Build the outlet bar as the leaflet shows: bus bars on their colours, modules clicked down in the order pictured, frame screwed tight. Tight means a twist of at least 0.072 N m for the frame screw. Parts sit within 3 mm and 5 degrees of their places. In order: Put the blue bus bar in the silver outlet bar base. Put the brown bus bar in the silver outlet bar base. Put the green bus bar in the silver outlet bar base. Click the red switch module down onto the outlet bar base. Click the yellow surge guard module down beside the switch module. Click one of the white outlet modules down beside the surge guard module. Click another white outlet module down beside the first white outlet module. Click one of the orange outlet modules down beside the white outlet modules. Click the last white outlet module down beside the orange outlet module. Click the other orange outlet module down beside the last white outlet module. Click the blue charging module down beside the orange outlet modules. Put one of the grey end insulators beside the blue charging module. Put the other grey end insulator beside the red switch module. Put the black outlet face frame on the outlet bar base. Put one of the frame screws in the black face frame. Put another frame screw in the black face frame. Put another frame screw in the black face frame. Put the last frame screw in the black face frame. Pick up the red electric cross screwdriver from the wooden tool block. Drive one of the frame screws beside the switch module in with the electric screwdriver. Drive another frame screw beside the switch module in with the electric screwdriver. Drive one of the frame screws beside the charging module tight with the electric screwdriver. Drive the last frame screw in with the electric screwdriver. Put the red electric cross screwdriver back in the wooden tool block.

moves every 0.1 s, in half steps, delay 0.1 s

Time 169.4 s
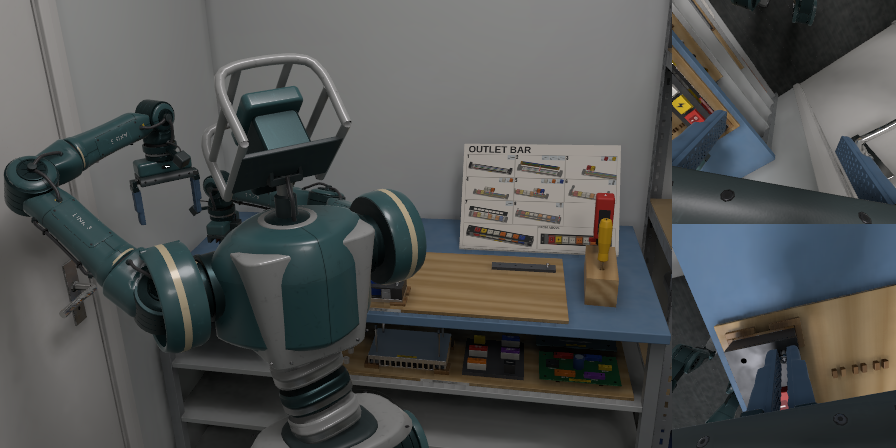C522 R415697667500600500524500597008e482648633 L401635600500600500413500450110e361595539

R497502503
R496502501
R498502500
R500500498
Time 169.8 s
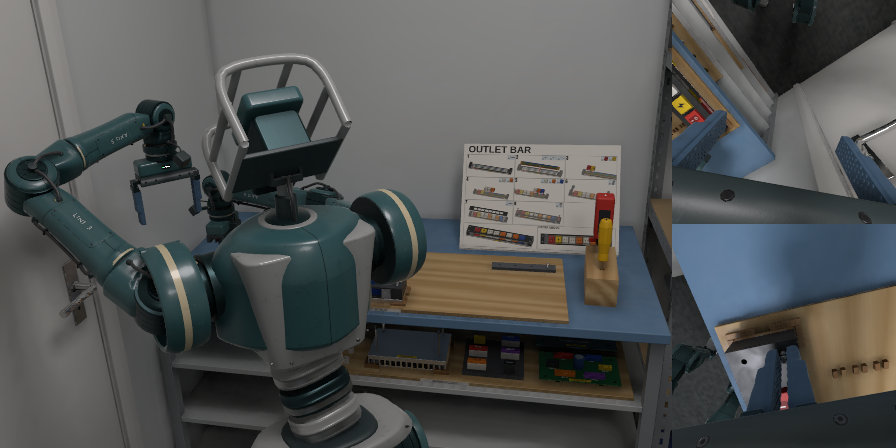C522 R415697667500600500524500597008e482648633 L401636600500600500413500450110e361595539

R502500499
R502500499
R502500499
R504500501
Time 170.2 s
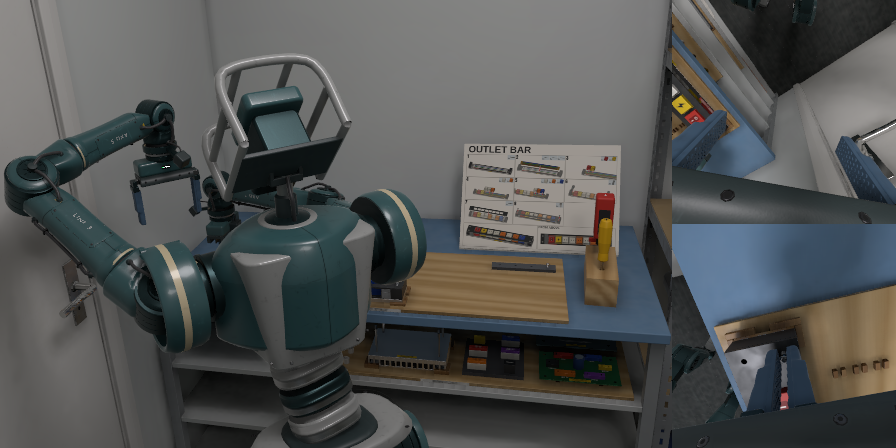C522 R415697667500600500524500597008e483648633 L401636600500600500413500450110e361595539

R501500502
hold
R500500502
hold
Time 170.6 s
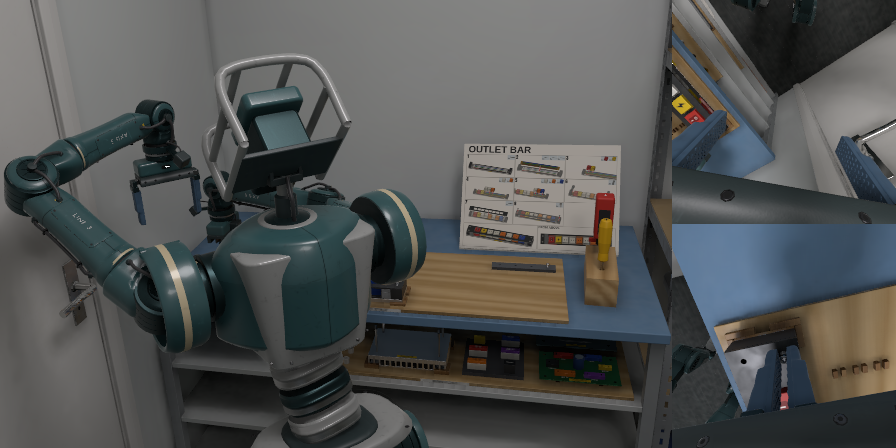C522 R415697667500600500524500597008e483648633 L401636600500600500413500450110e361595539

hold
hold
R500504500
R500510500
R500512500
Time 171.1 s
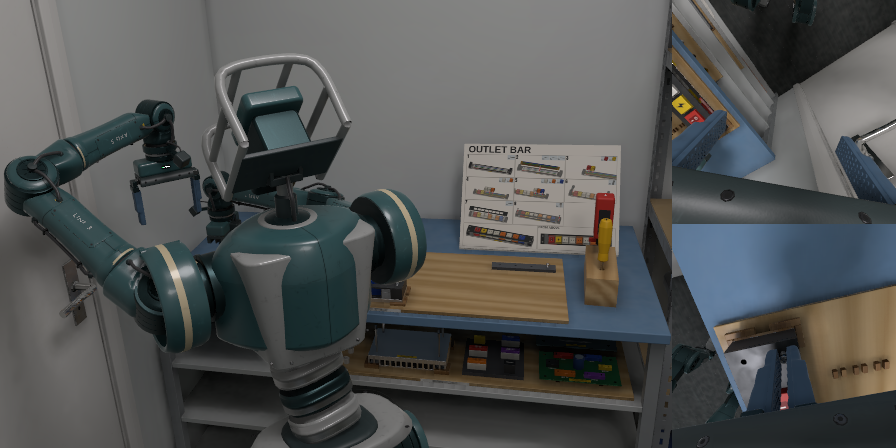C522 R415698667500600500524500597008e482648633 L401636600500600500413500450110e361595539

R501508502
R500500500
hold
hold
hold
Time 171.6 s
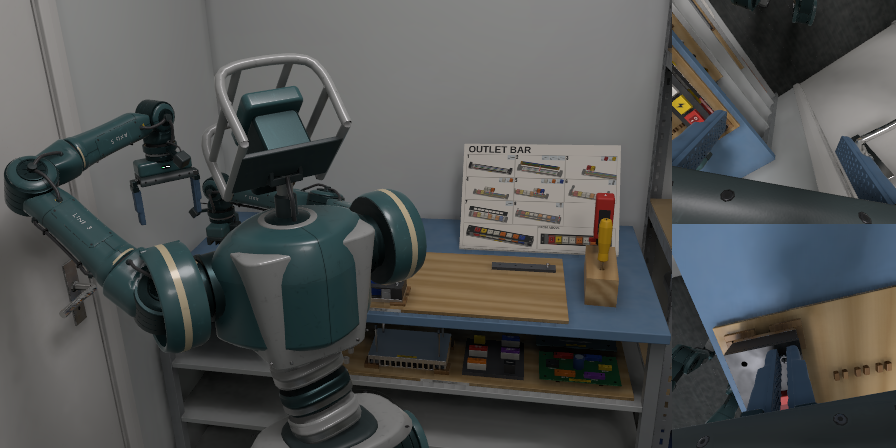C522 R415698667500600500524500597008e482648633 L401636600500600500413500450110e361595539

hold
hold
R501500502500500500511
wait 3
R500494500
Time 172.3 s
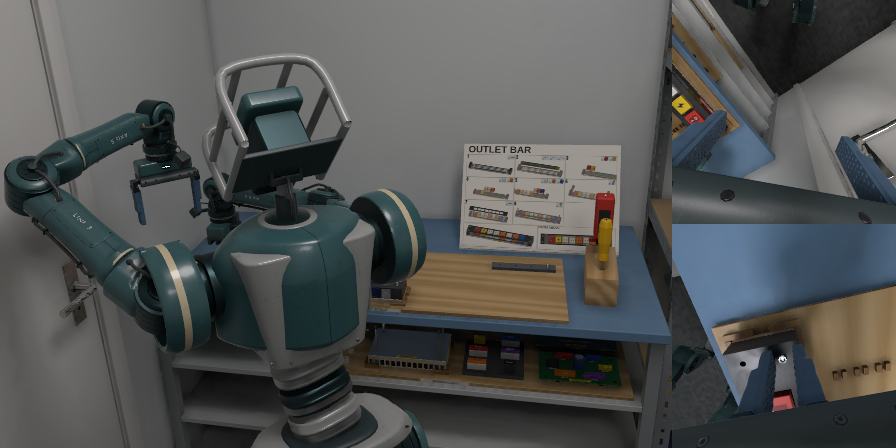C522 R415698667500600500524500597019e483648633 L401636600500600500413500450110e361595539

R500476500
R515466500
R558476498
R602494497
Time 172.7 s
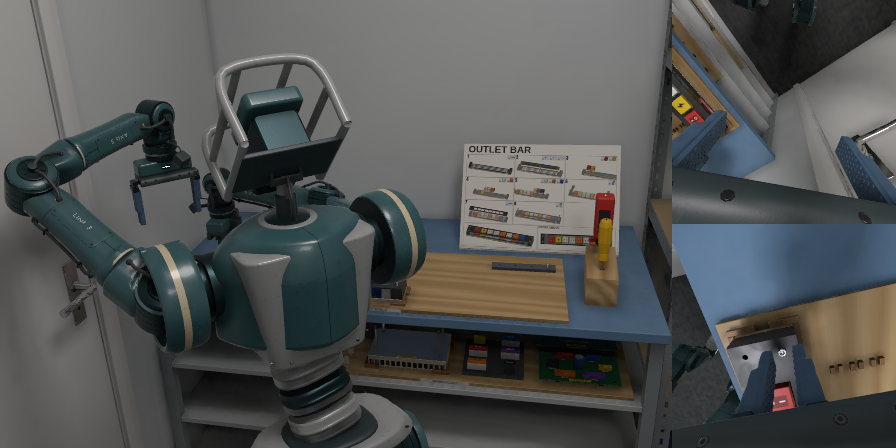C522 R418693667500600500524500597019e489647636 L401636600500600500413500450110e361595539

R625502495
R631502494
R631502494
R631502496
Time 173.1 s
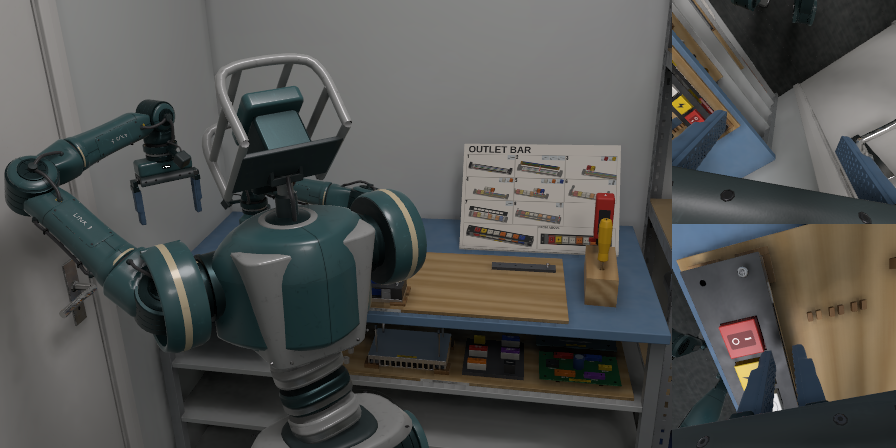C522 R443693667499600501524499597019e517652641 L401636600500600500413500450110e361595539

R631502494
R633502495
R633500497
R633500497
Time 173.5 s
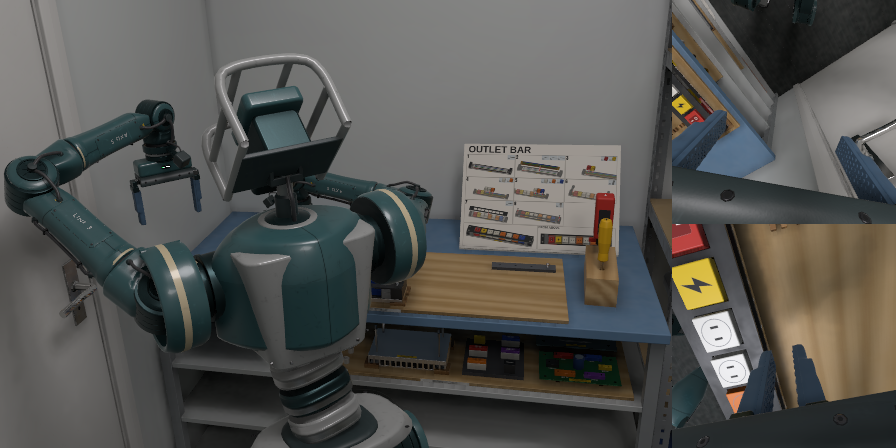C522 R471693666499600501524499597019e543651637 L401636600500600500413500450110e361595539

R631500496
R631502496
R629502496
R629500496
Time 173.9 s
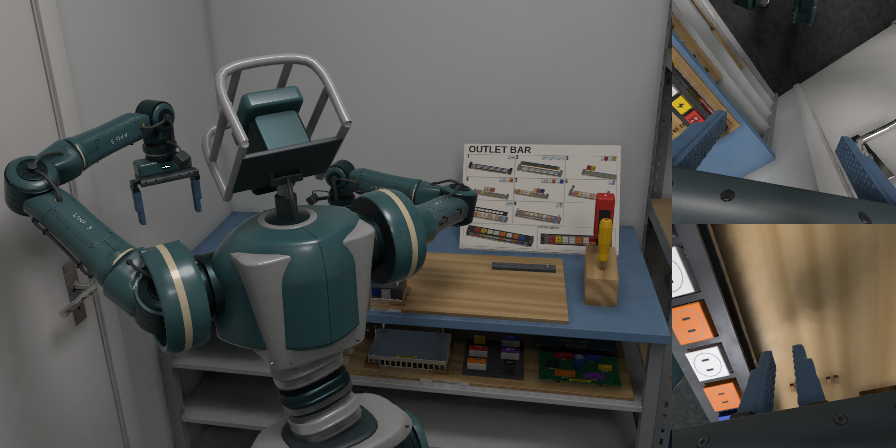C522 R498693665499600501524499597019e566647625 L401636600500600500413500450110e361595539

R631500496
R631500496
R629500498
R629500498499500498500
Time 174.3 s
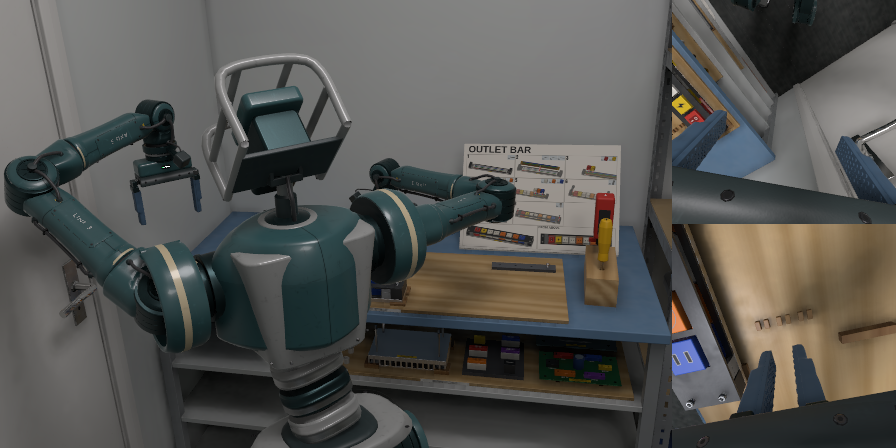C522 R526693664499600501524499597019e582638609 L401636600500600500413500450110e361595539

R630500498
R631500496
R631500496500500500500
R629500498
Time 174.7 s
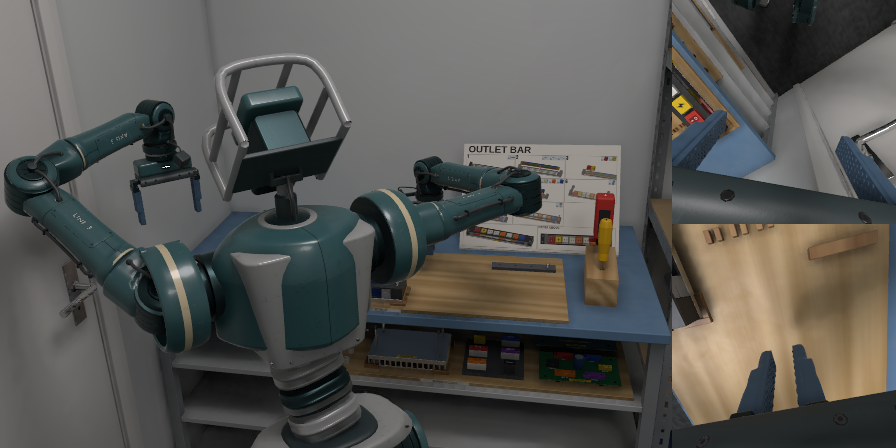C522 R554694664500600500524500597019e589630595 L401636600500600500413500450110e361595539

R629500498e515484458
R630500498
R630500498
R630500498
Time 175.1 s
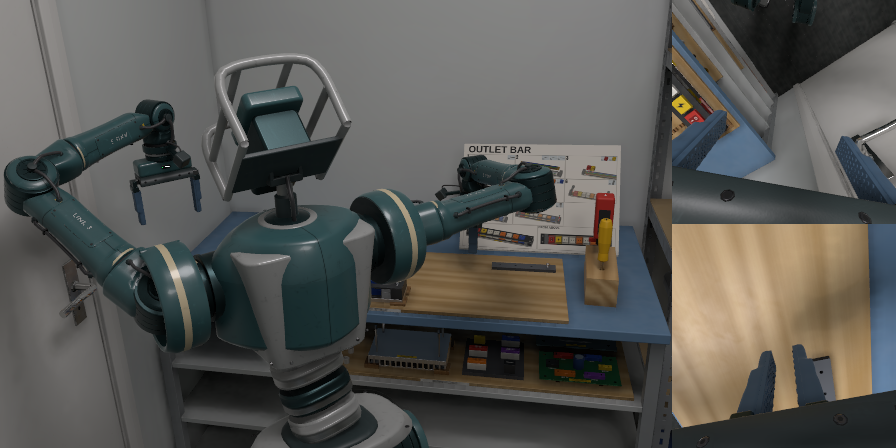C522 R577693663500600500524500597019e591627589 L401636600500600500413500450110e361595539

R627500497
R622506498
R610516499
R593528499
